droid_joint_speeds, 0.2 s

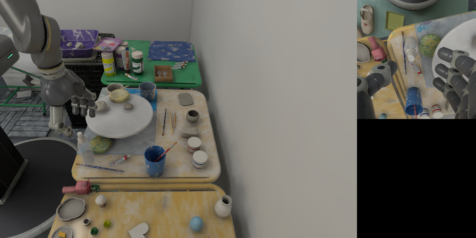R joints 5 18 -14 137 12 29 -119, 409 -96 773, 4 5 -100, 24 97 6, 66, tips 0 -45 176, 30 43 178, 0 43 178, -30 43 178. Torso joints 644. Camera 685 -603 1254, 7 73 -68, 100 -4 6

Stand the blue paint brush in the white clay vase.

[-0.17, 0.14, -0.08, -0.03, -0.26, -0.10, 0.13, 0.57, 0.000, 0.000, 0.000, 0.000, 0.000, 0.000, 0.000, 0.000, 0.000, 0.000, 0.000, 0.000, 0.000]
